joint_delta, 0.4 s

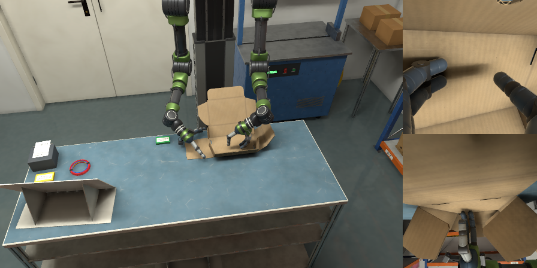R joints 19 -10 86 67 -54 157, 449 -146 824, 9 81 -58, -99 11 0, 126, tips 0 -104 126, 12 102 129, -12 102 129. L joints -9 6 80 59 -81 91, 489 13 830, -1 -32 -95, -1 -95 32, 56, tips 0 38 145, 12 -35 147, -12 -35 147. Torso joints 706. Base. Camera 1649 -311 2055, -72 9 -69, 15 99 -3

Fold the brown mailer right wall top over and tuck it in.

R439488491519574511500t500500499i500500500m500500500 L504503476514506476512t500501500i500486501m500489502 T499
